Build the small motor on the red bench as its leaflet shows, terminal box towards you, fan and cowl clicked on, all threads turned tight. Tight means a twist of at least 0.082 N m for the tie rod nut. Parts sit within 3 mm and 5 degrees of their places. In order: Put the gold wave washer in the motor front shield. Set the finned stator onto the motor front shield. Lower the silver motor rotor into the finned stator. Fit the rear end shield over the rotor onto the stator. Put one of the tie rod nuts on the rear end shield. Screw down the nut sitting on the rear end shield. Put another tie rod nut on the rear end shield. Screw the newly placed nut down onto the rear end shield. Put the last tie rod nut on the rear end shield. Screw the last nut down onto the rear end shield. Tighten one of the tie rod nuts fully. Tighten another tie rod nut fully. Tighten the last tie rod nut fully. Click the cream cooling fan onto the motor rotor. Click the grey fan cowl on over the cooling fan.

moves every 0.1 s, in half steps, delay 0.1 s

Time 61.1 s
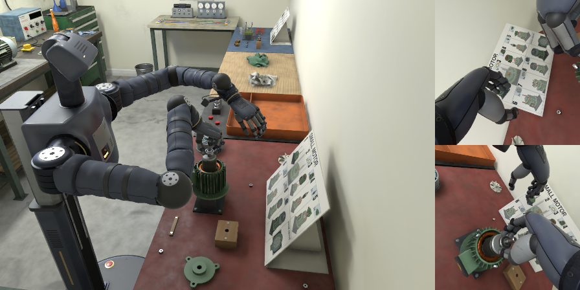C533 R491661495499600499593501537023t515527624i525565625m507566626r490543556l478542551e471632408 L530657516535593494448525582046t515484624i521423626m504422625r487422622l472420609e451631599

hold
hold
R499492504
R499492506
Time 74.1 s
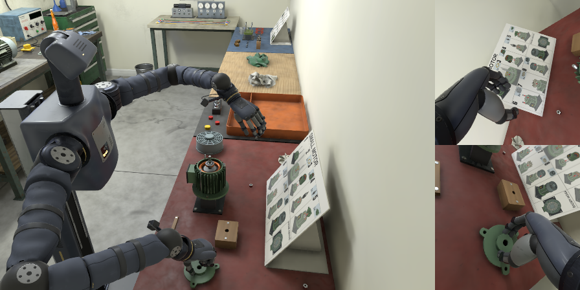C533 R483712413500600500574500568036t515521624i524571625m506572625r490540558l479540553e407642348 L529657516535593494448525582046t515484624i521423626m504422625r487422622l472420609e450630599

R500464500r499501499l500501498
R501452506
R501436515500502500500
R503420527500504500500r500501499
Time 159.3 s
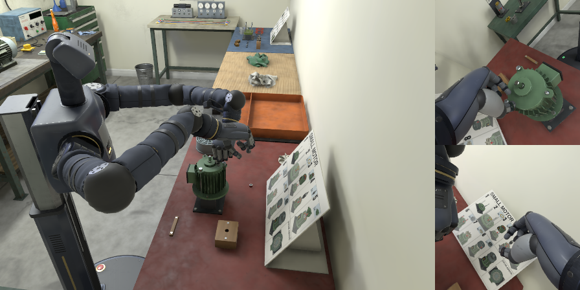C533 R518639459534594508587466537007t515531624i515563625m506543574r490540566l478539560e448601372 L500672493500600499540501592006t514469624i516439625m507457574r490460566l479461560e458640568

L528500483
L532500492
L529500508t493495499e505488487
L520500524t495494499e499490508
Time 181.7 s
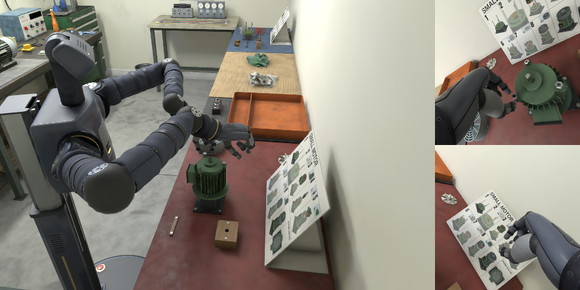C533 R518639459534594508587466537007t515531624i515563625m506543574r490540566l478539560e448601372 L485672511500600500401500487008t514470624i515437625m506457574r490459566l479461559e448620588

L494500466e515490472
L503500462t501501500
L516500470i501507499
L530500491i501508499
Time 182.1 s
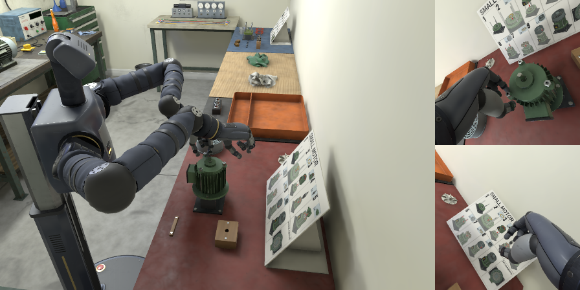C533 R518639460534594508587466537007t515531624i515563625m506543574r490540566l478539560e448601372 L484672506500600500401500487010t515469624i515432626m506457574r490459566l479461559e451619583

L531500510i500502500
L518500526
L504500531
L496500534t498499500i500499500
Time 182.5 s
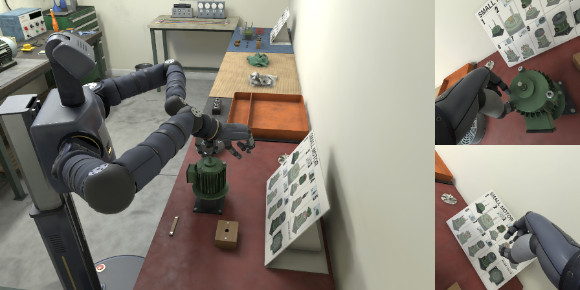C533 R518639459534594508587466536007t515531624i515563625m506543574r490540566l478539560e448601372 L489672506500600500401500487008t517470624i515438625m506457574r490459566l479461559e451620583

L485500528t494497500
L471500515t494494499
L469502494
L480500476t500499500e512494482
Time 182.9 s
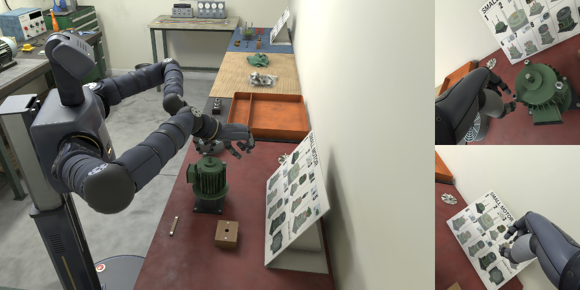C533 R518639459534594508587466537007t515531624i515563625m506543574r490540566l478539560e448601372 L485672511500600500401500487007t514469625i516438625m506457574r490459566l479461559e448620588

L494500466t501501500e515490472
L503500464
L513500472i501506499
L529498489i501507498
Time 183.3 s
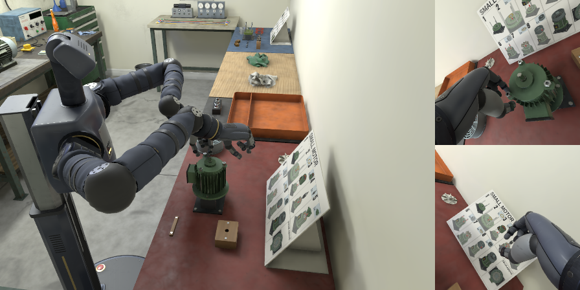C533 R518639459534594508587466537007t515531624i515563625m506543574r490540566l478539560e448601372 L484672506500600500401500487010t514469624i515432626m506457574r490459566l479461559e451619583

L530500502i500502499
L517500505
hold
Li500499501
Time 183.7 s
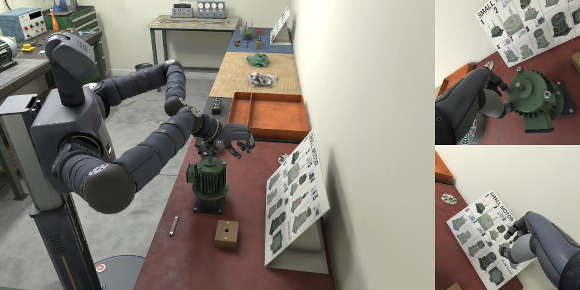C533 R518639459534594508587466536007t515531624i515563625m506543574r490540566l478539560e448601372 L489672505500600500401500487007t515469624i516438625m506457574r490459566l479461559e452620582

hold
hold
L501500515
L503500527
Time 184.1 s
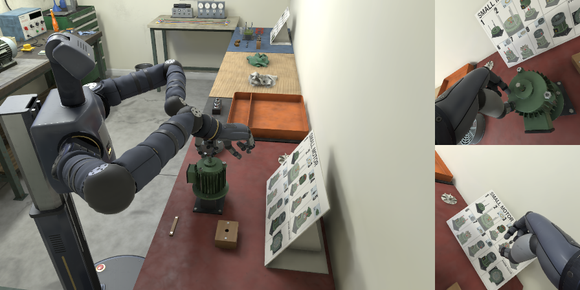C533 R518639459534594508587466536007t515531624i515563625m506543574r490540566l478539560e448601372 L489672504500600500401500487008t515469624i516437626m506457574r490459566l479461559e452620582

L498500532
L490502533t496498500
L477502524t493496499
L468502506t495494499
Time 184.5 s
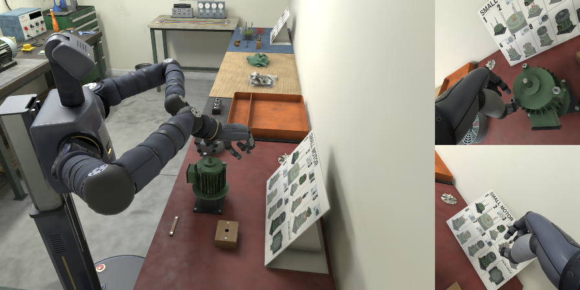C533 R518639459534594508587465536007t515531624i515563625m506543574r490540566l478539560e448601372 L488672510500600500401500487011t518473625i516437626m506457574r490459566l479461559e449620587

L475500483t500498500
L488498469t501500500e515492474
L498500465e516488470
L507500465i501505499e516492470
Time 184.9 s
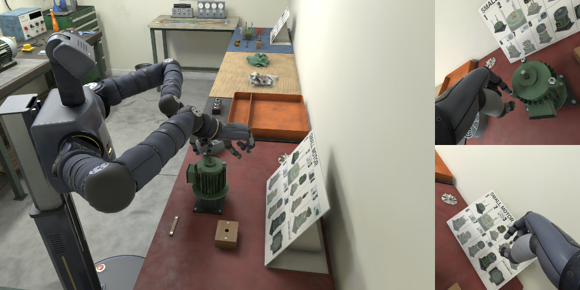C533 R518639460534594508586466537007t515531624i515563625m506543574r490540566l478539560e448601372 L483672509500600500401500487009t514468624i514433627m506457574r490459566l479461559e449620586

L522500480i501508498e512504482
L535498500e502504498
L527500519i500501500
L511500529i500499500
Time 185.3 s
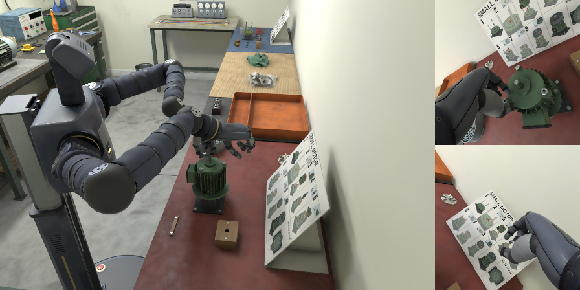C533 R518639459534594508586465536007t515531624i515563625m506543574r490540566l478539560e448601372 L487672504500600500401500487006t515469624i516439625m506457574r490459566l479461559e452619582

L498500532
L490500533
L477500522t493496499
L468500506t495495499
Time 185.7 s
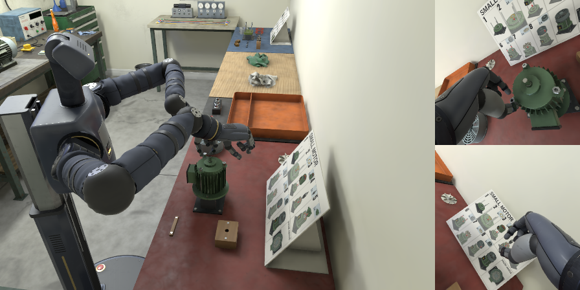C533 R518639459534594508587465536007t515531624i515563625m506543574r490540566l478539560e448601372 L488672510500600500401500487011t518473625i516438625m506457574r490459566l479461559e449620587

L474502485t499498500
L487500471t501500500
L498500465
L507500465
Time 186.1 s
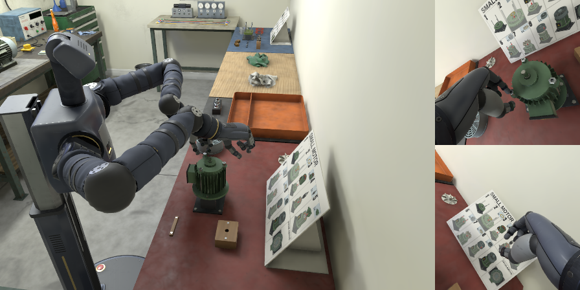C533 R518639460534594508586466537007t515531624i515563625m506543574r490540566l478539560e448601372 L483672509500600500401500487009t514469624i515434626m506457574r490459566l479461559e449620586

L521500477i501507499
L533500498e501494496
L527500519i500501500e491494515
L512500531e487504524
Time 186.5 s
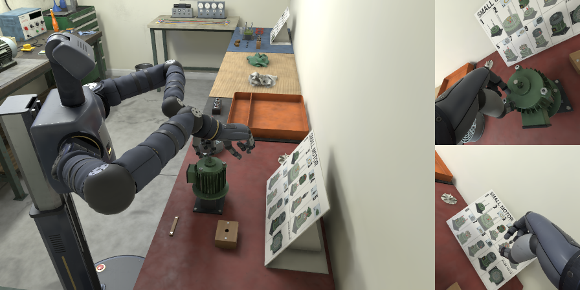C533 R518639459534594508587466536007t515531624i515563625m506543574r490540566l478539560e448601372 L487672504500600500401500487007t515469624i516438625m506457574r490459566l479461559e452619582

L498498532i500499500e484504530
L490500533
L477500522t493496499
L469502504t495495499
